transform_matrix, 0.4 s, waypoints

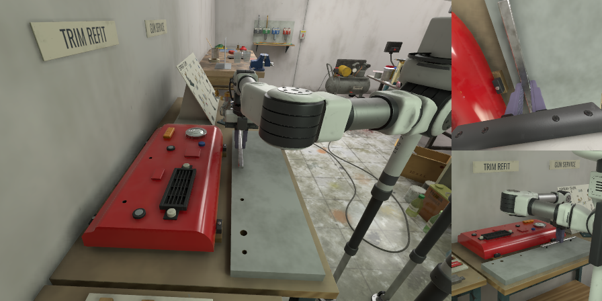R 639 -191 887, 0 0 -100, -100 -5 0, 15. Base. Camera 643 512 1275, 6 -86 -51, -100 -8 3
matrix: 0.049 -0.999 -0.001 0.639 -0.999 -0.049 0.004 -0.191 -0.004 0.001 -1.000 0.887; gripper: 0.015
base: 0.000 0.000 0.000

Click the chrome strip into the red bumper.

matrix: 0.050 -0.999 -0.001 0.662 -0.999 -0.050 0.004 -0.167 -0.004 0.001 -1.000 0.955; gripper: 0.000
